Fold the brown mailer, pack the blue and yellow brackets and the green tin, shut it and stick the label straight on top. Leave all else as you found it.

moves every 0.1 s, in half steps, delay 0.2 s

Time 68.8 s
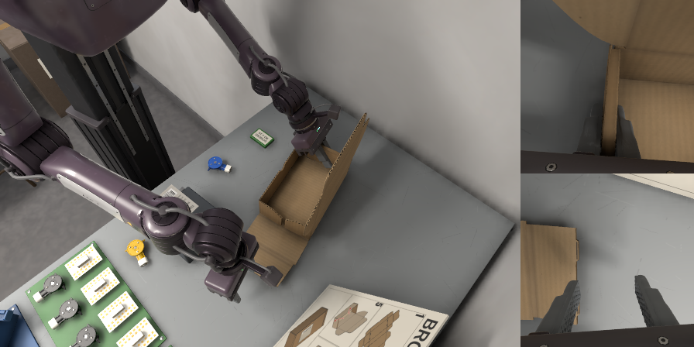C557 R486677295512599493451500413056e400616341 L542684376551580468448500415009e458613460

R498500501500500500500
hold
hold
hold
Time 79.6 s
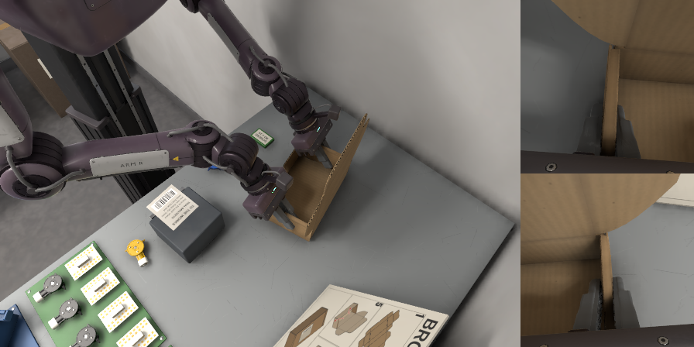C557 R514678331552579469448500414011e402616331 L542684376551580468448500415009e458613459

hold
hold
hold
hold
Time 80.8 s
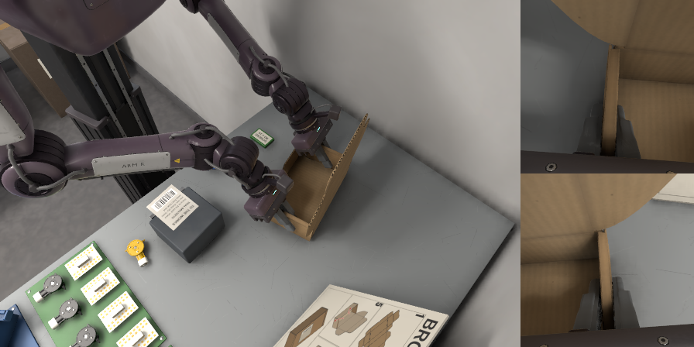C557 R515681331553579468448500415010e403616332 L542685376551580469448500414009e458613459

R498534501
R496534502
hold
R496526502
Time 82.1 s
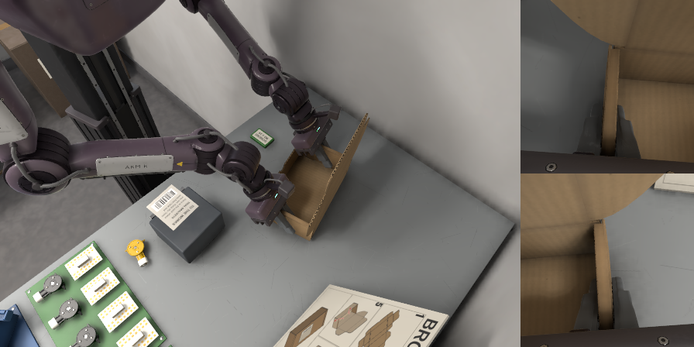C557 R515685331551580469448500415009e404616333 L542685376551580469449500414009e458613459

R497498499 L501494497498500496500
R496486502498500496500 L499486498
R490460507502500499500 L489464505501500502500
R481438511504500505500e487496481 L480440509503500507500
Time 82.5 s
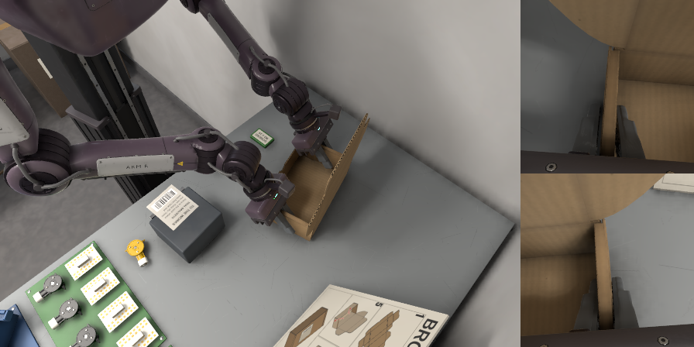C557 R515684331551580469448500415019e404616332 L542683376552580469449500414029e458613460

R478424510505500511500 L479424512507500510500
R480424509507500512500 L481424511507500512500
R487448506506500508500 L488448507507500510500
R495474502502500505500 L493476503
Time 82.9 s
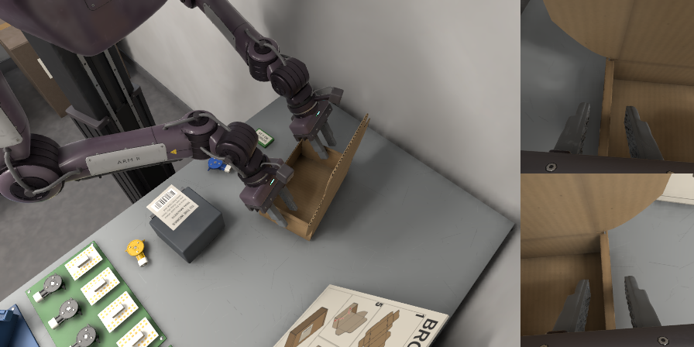C557 R511669334546585473448500414035e402615328 L538668378546584472448500414036e456612463

R498490501 L498492501
hold
L498498501
hold
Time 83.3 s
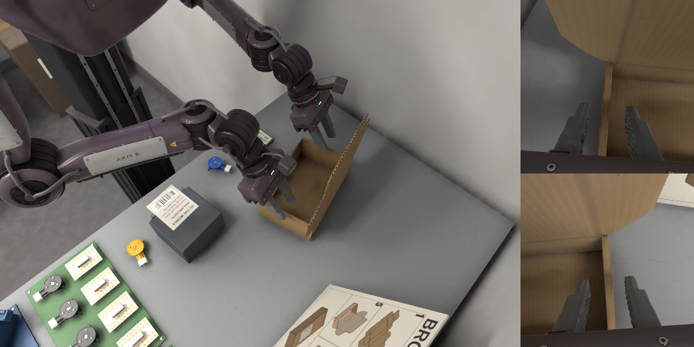C557 R510665334543586474448500414035e403615327 L537665379544586473448500414036e456612463

hold
hold
R497500499
R497500497
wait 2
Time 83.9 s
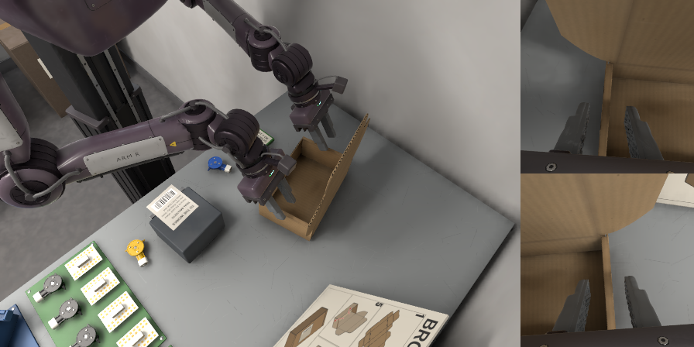C557 R510665334543586474448500414035e403615327 L537665379544586474448500414036e456612463

hold
B496500500
B484500500
B468500500
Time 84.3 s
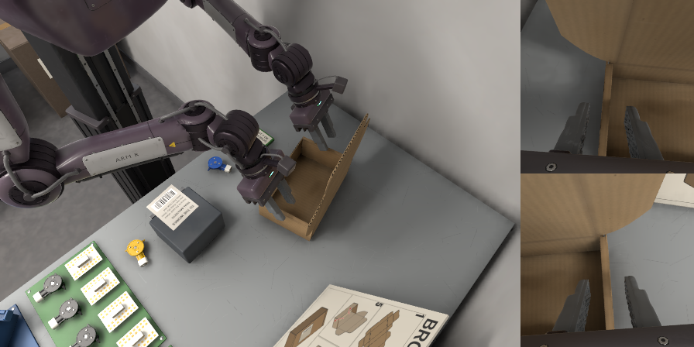C557 R510666334543586474448500414035e402615327 L537665379544586474448500414036e455612463

B455500500
B450500499
B453500499
B464500500
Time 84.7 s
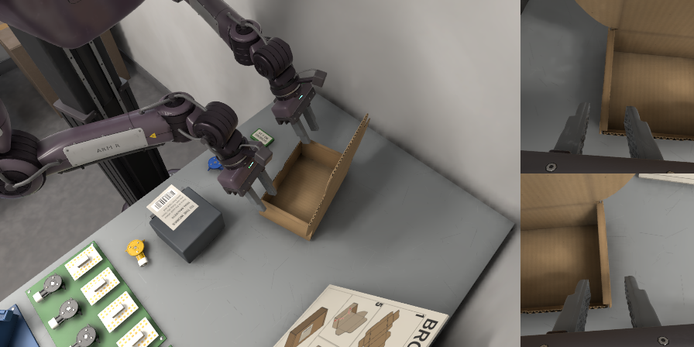C557 R494665343544586474448500414035e386615335 L521665388544586473448500414036e440612473

B480500500
hold
hold
hold
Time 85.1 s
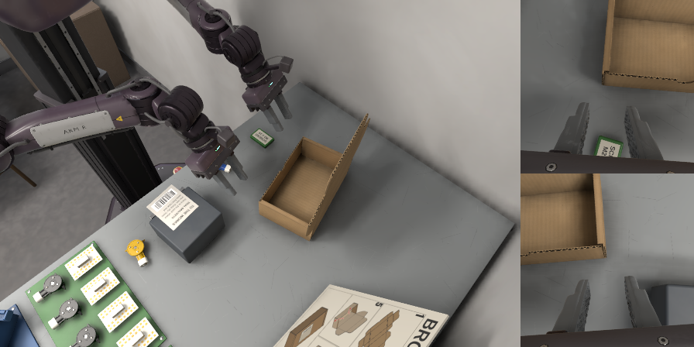C557 R484665348544586473448500415035e378615341 L512665393545585473448500414036e431612476

hold
hold
hold
hold
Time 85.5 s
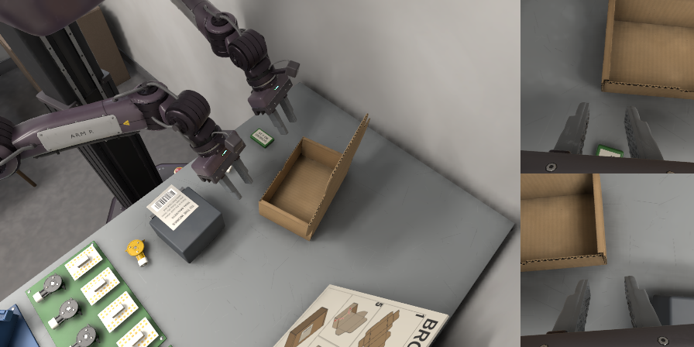C557 R485665347543586474448500414035e378615341 L513665392544586473448500414036e432612477

hold
hold
hold
R500484480502500504500 L474488496501498502524
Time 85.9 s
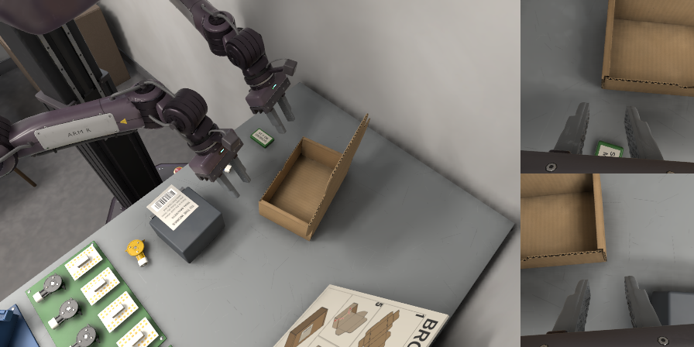C557 R486666347543586474448500415035e378615341 L513665392544586473448500414036e432612476

R506470454502500510500 L447482489502496505500
R514476424504500518500 L422496478503494507500
R519492404505502522500 L405514472506494508500
R519500395508502523500 L396522474507492510500
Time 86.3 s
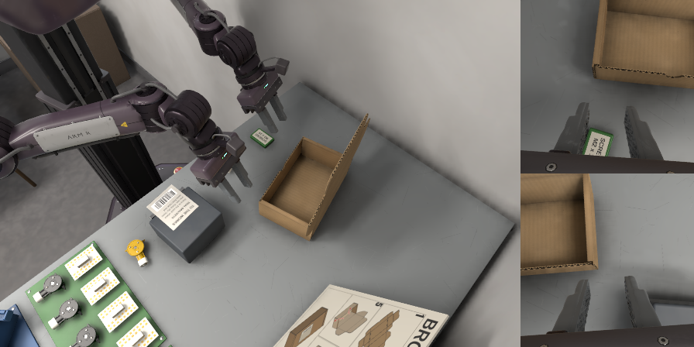C557 R487661338537590475448497415035e381615341 L503664390542588476451499413036e435611480

R516500403508500523500 L395522475506492513500
R510498439504500514500 L392522474506492513500
R501496473501500506500 L390522474508492512500
R497496493 L398520477507494510500
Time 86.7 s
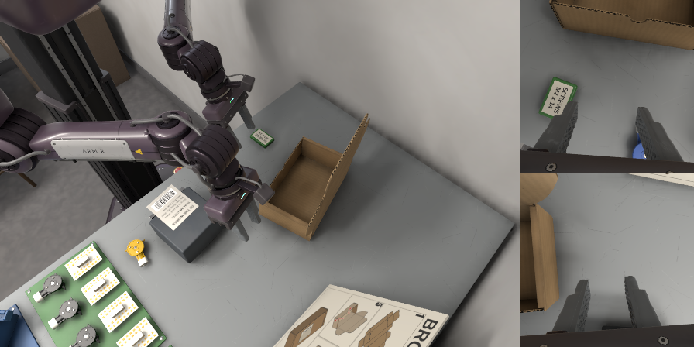C557 R492662318522595479448494415035e391615344 L481669384535592482456499410060e447611477

R497498499 L411516478504494509500
L446508487
L481502496
L496500502501500502500
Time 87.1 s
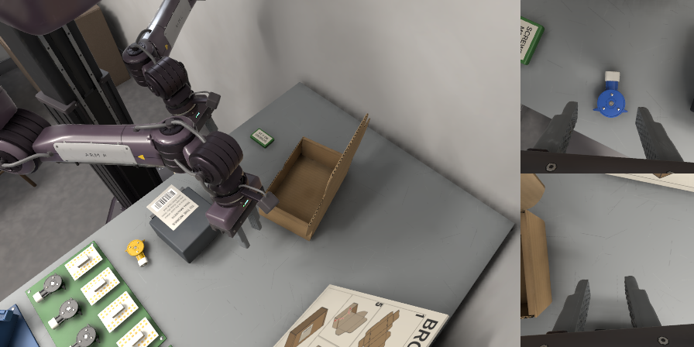C557 R491662317521595479449493415035e392615343 L463672379531594486460500408060e454613467

hold
hold
hold
hold
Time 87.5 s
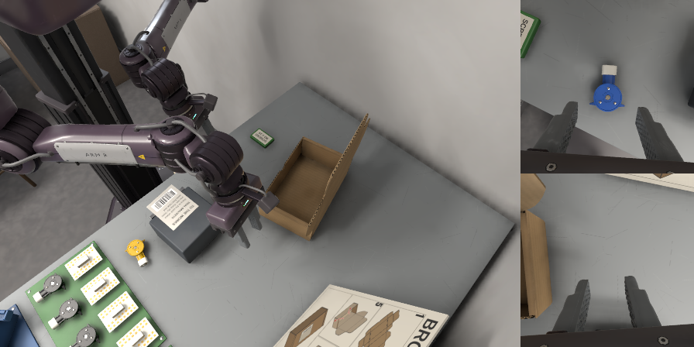C557 R491662317522595479449493415035e392615343 L463672379530594487460500408060e454613467

L496498500
R496498502
hold
L498498501
hold
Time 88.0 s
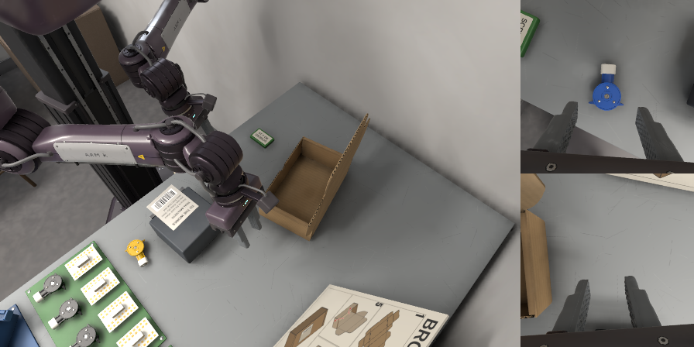C557 R491662317522595479448493415035e391615343 L463672379530594487460500408060e454613467

hold
L507520497
L516540493
L515548495500502500500
L515544495
L512534497
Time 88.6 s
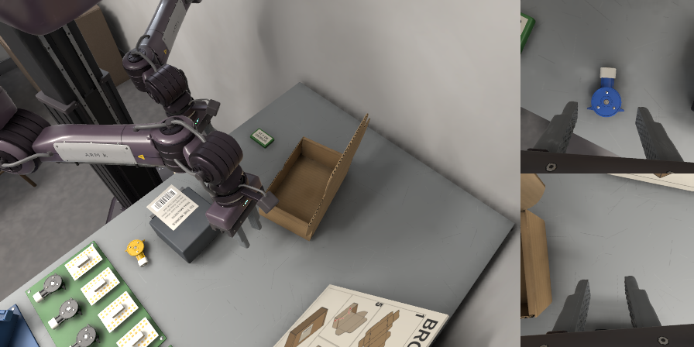C557 R491662317521595479448493415035e391615343 L465678378530595487460500408060e444614468

R501498502 L507522497
L504516498
L502512499
L500506500
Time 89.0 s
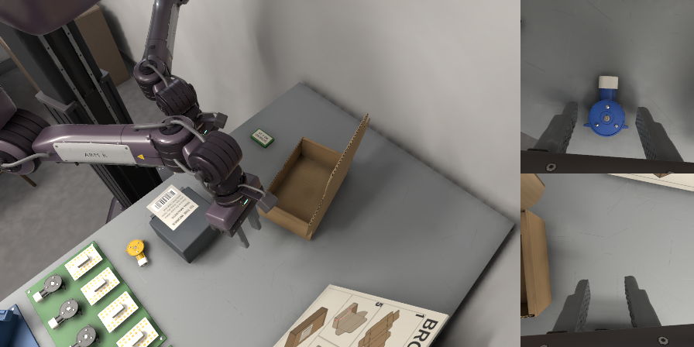C557 R491661317521595479448493415035e392615343 L468686377530595487459500409060e439615467

hold
hold
hold
hold
L501498502
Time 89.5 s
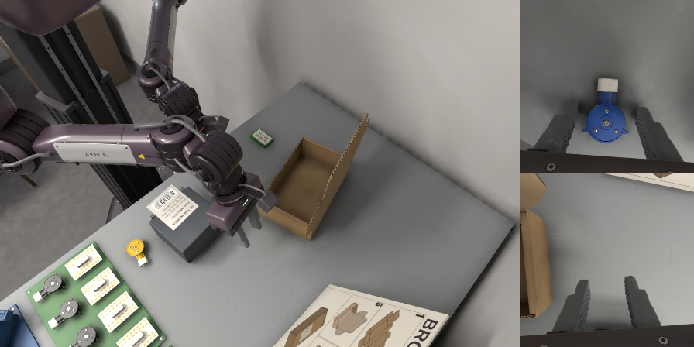C557 R491661317522595479448493415035e392615343 L468686377530594487459500409060e439615467

hold
L499500503
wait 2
L498498501500500500460
L498498501500500500460
L500498500500500500460
hold
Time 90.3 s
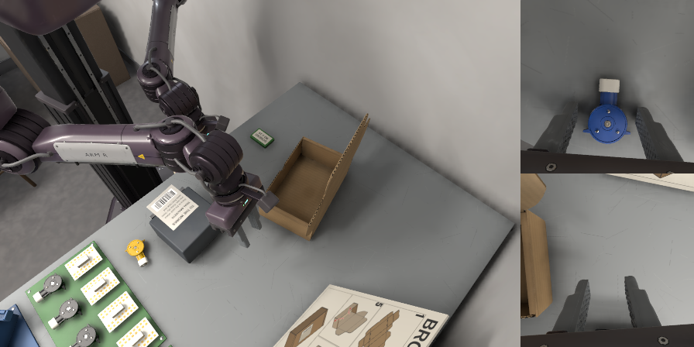C557 R491661317522595479448493415035e392615343 L468686377530595487459500409060e439615467

L498500501500500500460
L498500501500500500490
L498500501500500500490
L499500503500500500490
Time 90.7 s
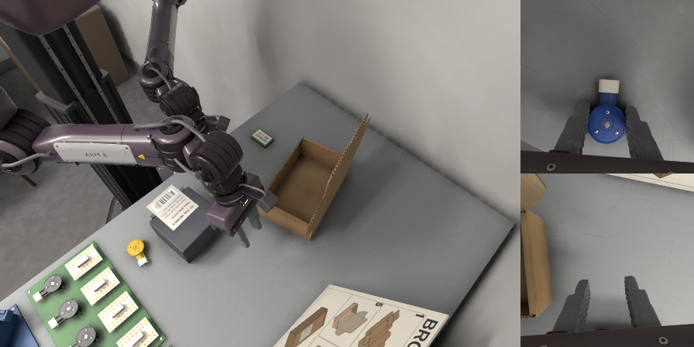C557 R491661318522595479448493415035e392615343 L468686377530595487459500409035e439615467

L499498503
L498492501
L498484501
L498466501
L498450501
L500446500
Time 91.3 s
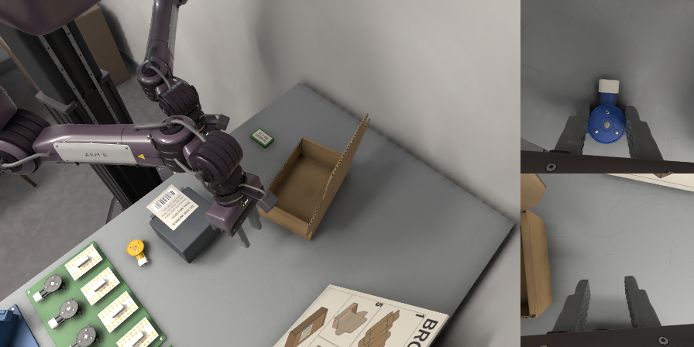C557 R491661317522595479448493415035e392615343 L468684377530595487459500409035e441615468

L500456500
L498474501
hold
hold
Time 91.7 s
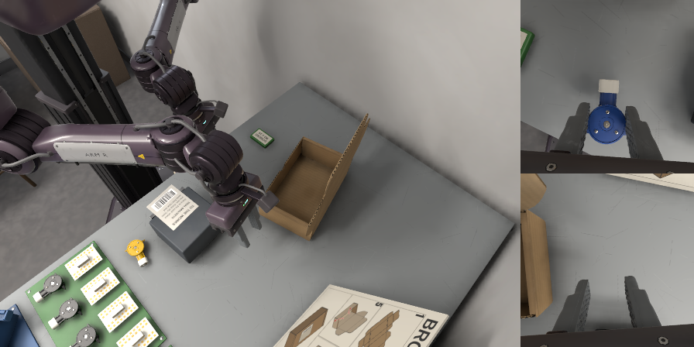C557 R491661317521595479448493415035e392615343 L468674377530595487459500409035e449614467

hold
hold
L541482493500504500500
L586466486500506500500
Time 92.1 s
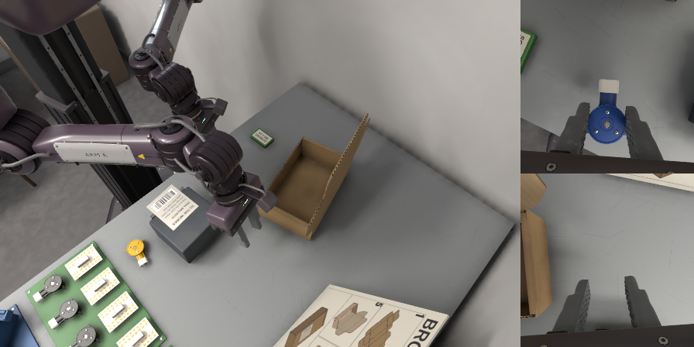C557 R491661318522595479448493415035e392615343 L469673377530595487459500409035e450614467

L602460483
L599462482499504498500
L599466482499506498500
L600470484499506498500
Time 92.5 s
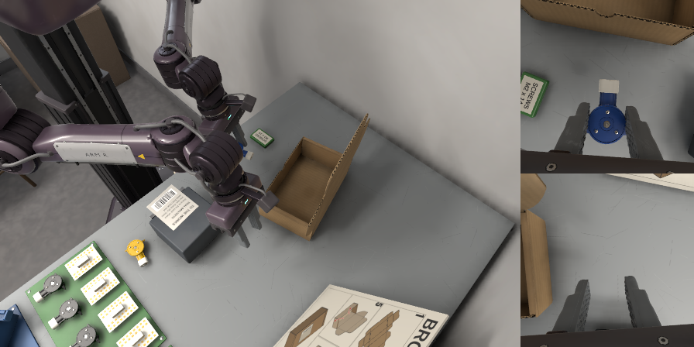C557 R491661317521595479448493415035e392615343 L489666373529595486456500410035e447615464

L600480484500506500500
L604488482500506500500
L604494482499504498500
L604496482499504498500
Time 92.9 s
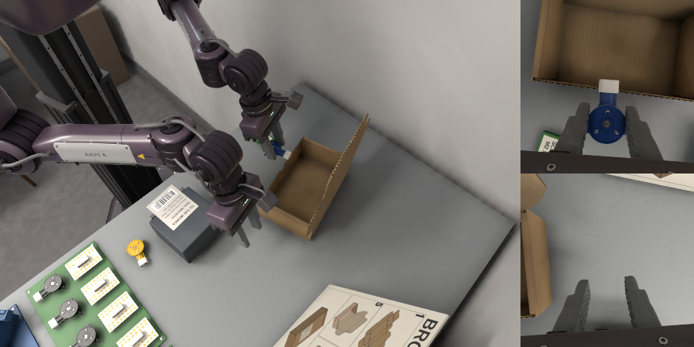C557 R491661318522595479448493415035e391615343 L511662369528595485451500413035e446616451

L596498484499506498500
L579504487
L547530492499502498500
L519556498
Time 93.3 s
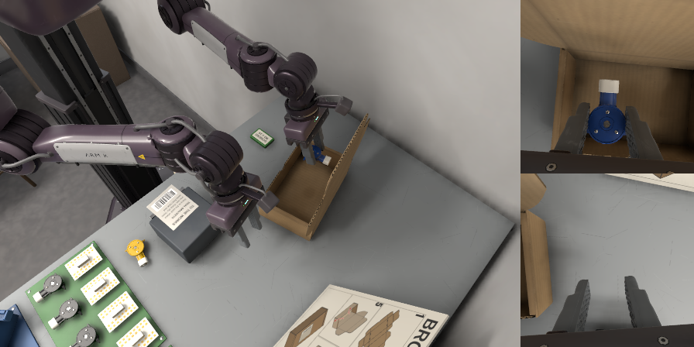C557 R491661317522595479449493415035e391615343 L532662366528595484448500414035e452614437

L503570501
L496574502
L496564502
L498548501
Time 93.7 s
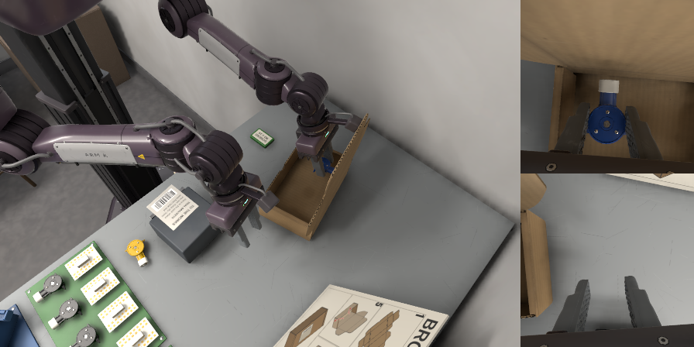C557 R491661318522595479448493415035e391615343 L535677365528595483448500415035e452613433

L499532503
L498518501
L498506501
hold
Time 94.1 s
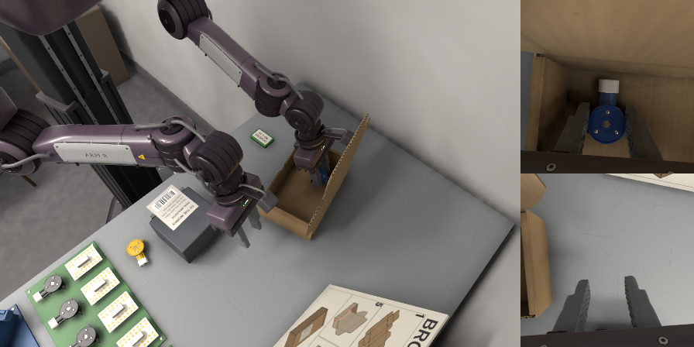C557 R491661317521595479448493415035e391615343 L535685365528595483448500415035e453612432

hold
R492498501500502500518 L499498503500500500514
R481498502 L499492503
R450500505501508497500 L499460503
R417498506500514496500 L498426501
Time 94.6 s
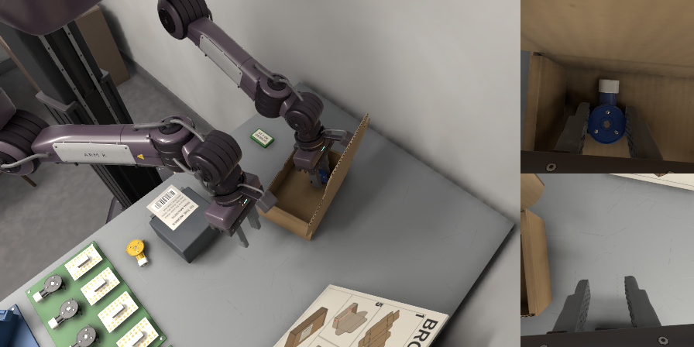C557 R490661318521596479448493415035e390615343 L535685365528595483448500414035e453612432

R397498509501516497500 L496408502
R390498509501518497500 L498412510
R390500509501518497500 L505434531
R393500510501518497500 L514458557503500501500
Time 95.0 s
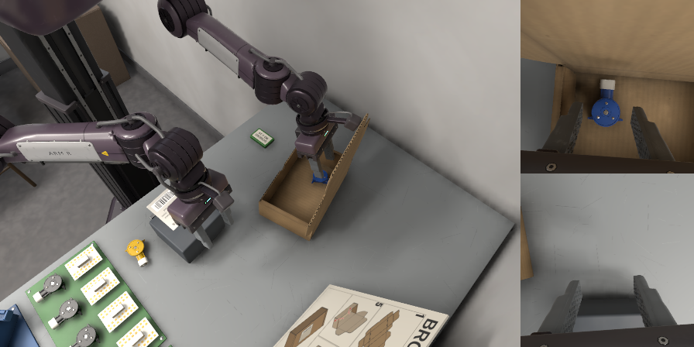C557 R469661319521595478438496422053e370615343 L535667366528594483448500415049e452613436

R393500510501518497500 L520478585504500500500
R391500511501518497500 L522492604506500499500
R390500509501518497500 L520498609506500499500
R393504510501518497500 L521498607506500499500
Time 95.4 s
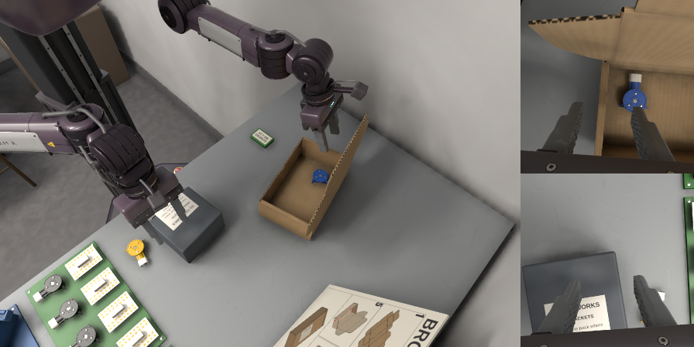C557 R445661321521595476428498431053e347608349 L539662383528595486448503415049e450615443

R407522508499516498500 L519498588506500499500
R426540506499512498500 L515498563
R453548503500508500500 L506500534
R477546502 L500500511
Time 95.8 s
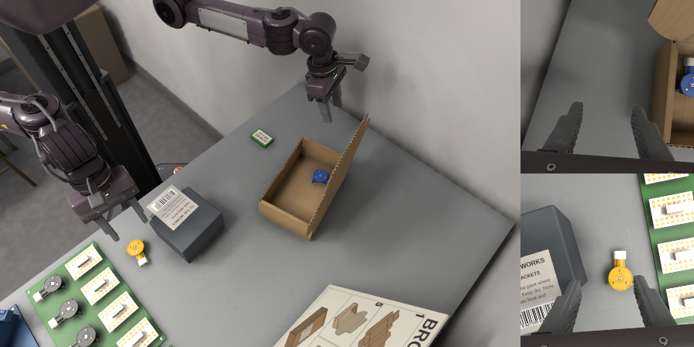C557 R425666323520594474420500440053e334597370 L543661402529595489448506415049e447616448

R491530500e511500524 L500500500502500499500
Re506500515 L499498498
hold
hold
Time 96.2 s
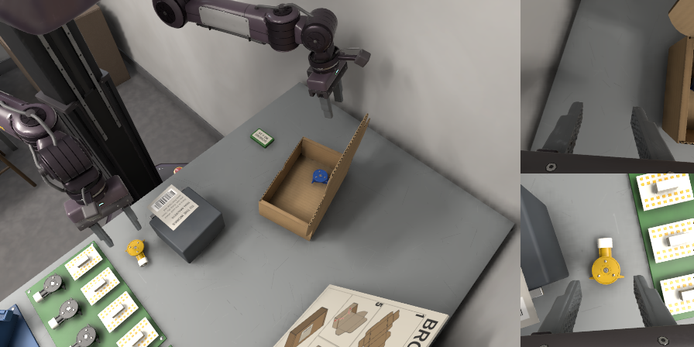C557 R422672323519595474419500441053e335596376 L543662403529595490448507415049e447616449

hold
hold
hold
R502500499
hold
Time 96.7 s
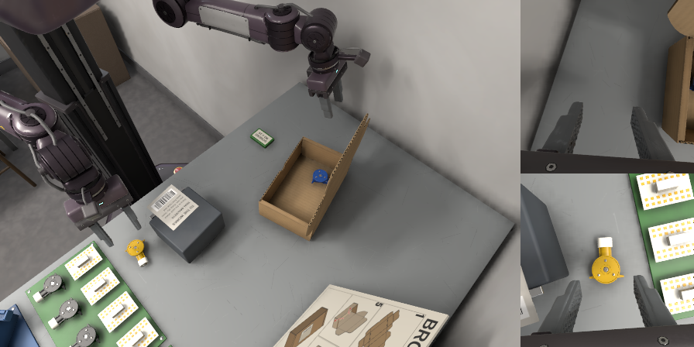C557 R422672323519595474419500441053e335596376 L543661403529595490448507415049e447616449

hold
hold
R502520495500504500500
R508542488500508500500
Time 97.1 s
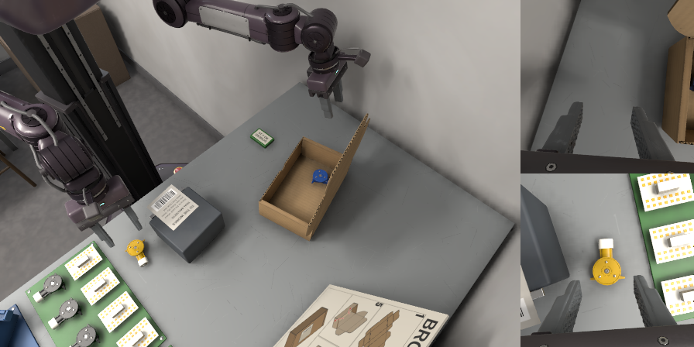C557 R423672323519595474419500441053e335596376 L543661403529595490448507415049e447616449

R511548486500508500500
R511544486499508498500
R507534490
R502522495500502500500
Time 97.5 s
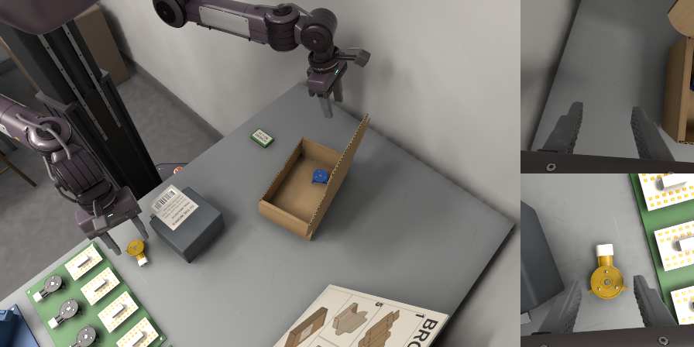C557 R425682320518595472416500446053e341601376 L543661403529595490448507415049e447616449

R500514496
R501510497
R499506498
hold
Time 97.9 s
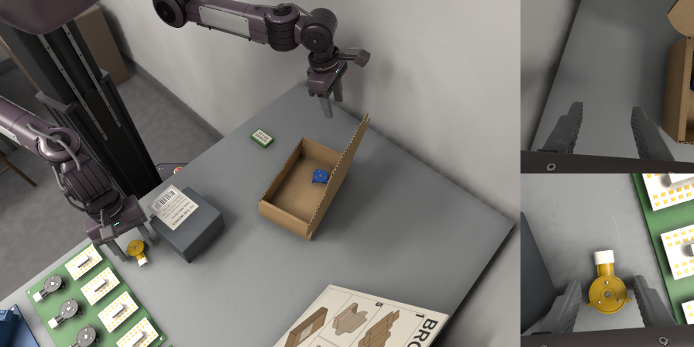C557 R426686319517595472415500447053e344602376 L543661403529595490448507415049e447616449

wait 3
R499500503500500500460
R498500501500500500460
R500498500500500500460
hold
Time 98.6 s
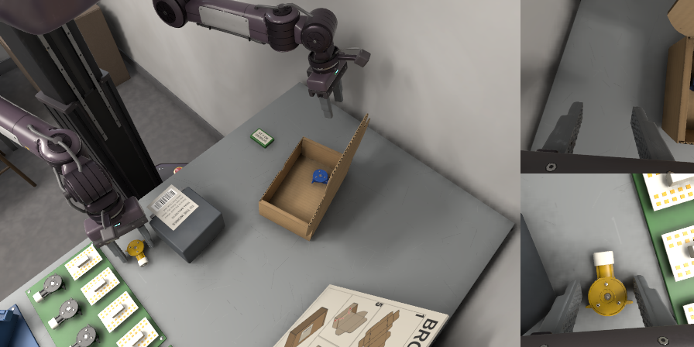C557 R426687319517595472415500447053e344602376 L543661403529595490448507415049e447616449

R498498501500500500460
R498500501500500500464
hold
hold
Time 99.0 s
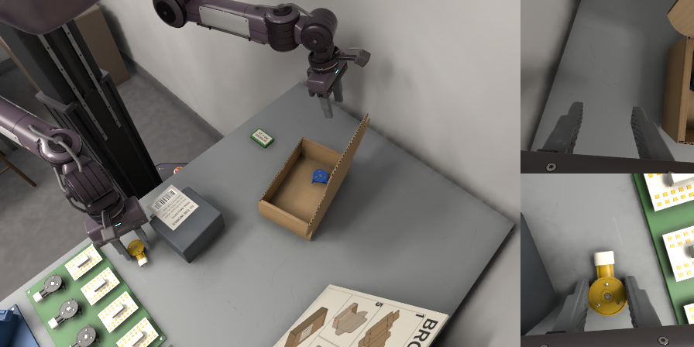C557 R426686319517595472415500447036e344603376 L543661403529595490448507415049e447616449

R498498501
R498492501
R498484501
R498466501
R497452499
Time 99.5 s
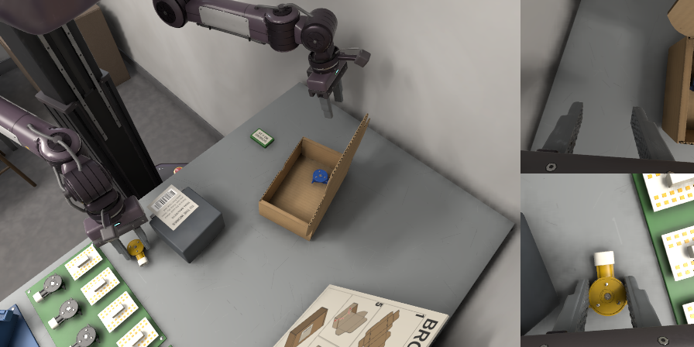C557 R426684319517595473415500447036e343602376 L543661403529595490448507415049e447616449

R498448501
R498454501
R498474501
R498492501
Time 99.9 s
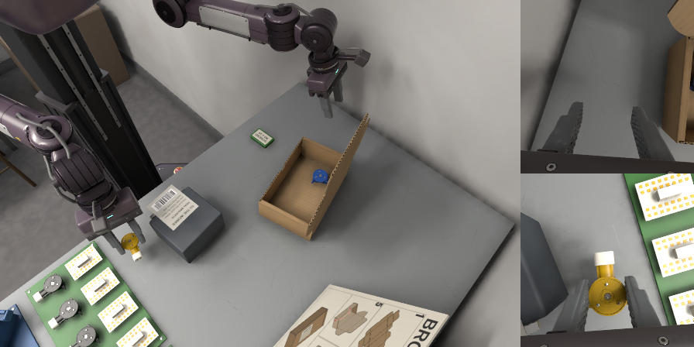C557 R426674319517595472415500447036e340601374 L543661403529595490448507415049e447616449

hold
hold
Re492500488
Re483498466
Re477496453
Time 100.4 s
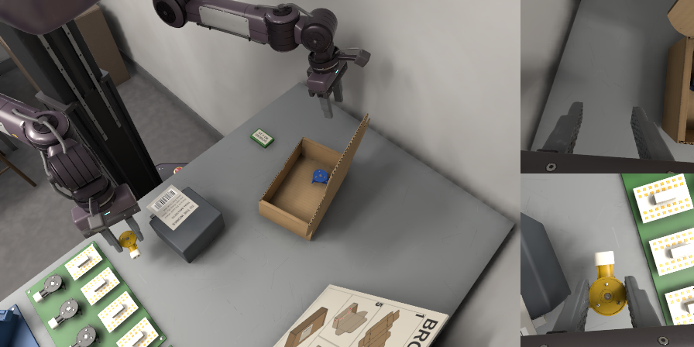C557 R426673319517595473415500447036e339600372 L543661403529595490448507415049e447616449

Re479494452
R500496500e481494452
R512466503501498497500e486494438
R530430509499496498500e494500428
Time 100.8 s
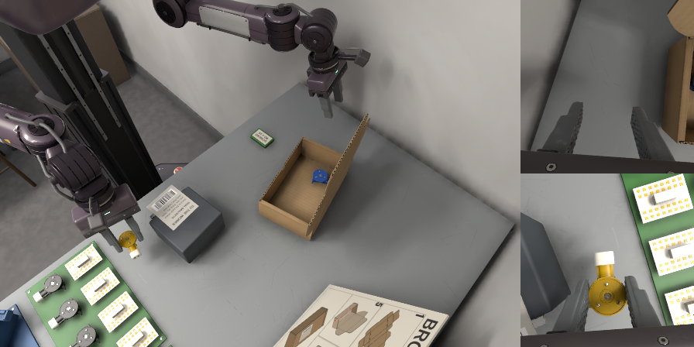C557 R426673319517595472415500447036e334599361 L543661403529595490448507415049e447616449

R556436517500492500500e526518416
R580466522501488502500
R596488523501486502500
R604494526500486500500
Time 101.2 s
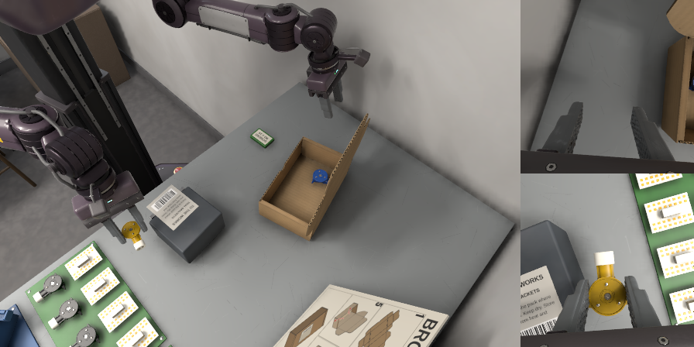C557 R435662321519594473418500443036e339602343 L543661403529595490448507415049e447616449

R605496530501484497500
R605498530501484497500
R604498533502484499500
R607496529500484500500
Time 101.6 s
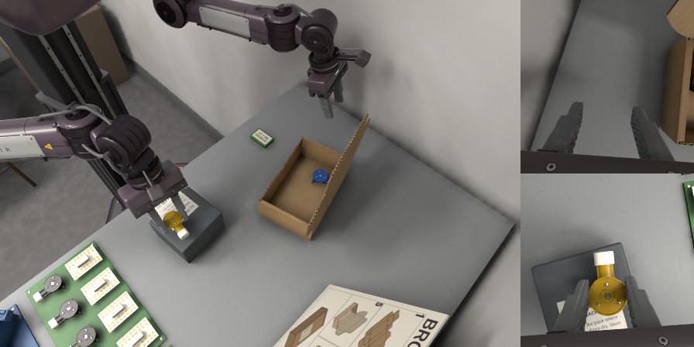C557 R458662326521595476425500434036e360611336 L543661403529595490448507415049e447616449

R607498529500486500500
R606498527501486497500
R604498528501484497500
R603496529499484498500
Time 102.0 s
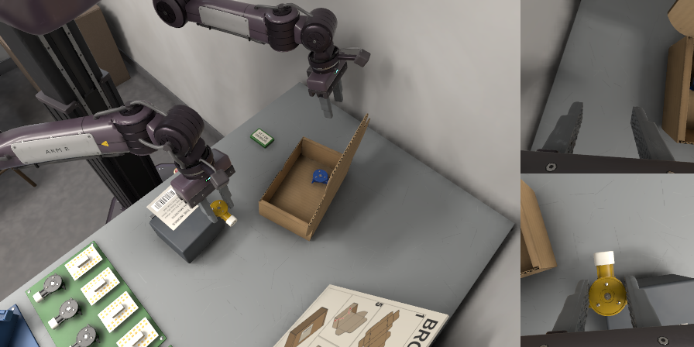C557 R482662332523595478432499426036e382615338 L543661403529595490448507415049e447616449

R603496529500484500500
R602498527502484499500
R596500525501486497500
R585506524501488497500
